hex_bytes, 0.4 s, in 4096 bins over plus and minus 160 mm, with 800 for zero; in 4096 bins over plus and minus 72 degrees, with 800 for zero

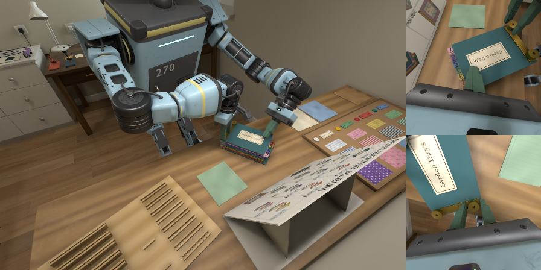R 74 526 561, -1 100 0, -53 -1 -85, 31. L 236 533 556, -55 72 -43, -46 17 87, 0. Base. Camera 600, -2 69 73, 100 3 0

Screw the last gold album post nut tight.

7FE8018078068043C8B708048077F2800800800FFF800800800
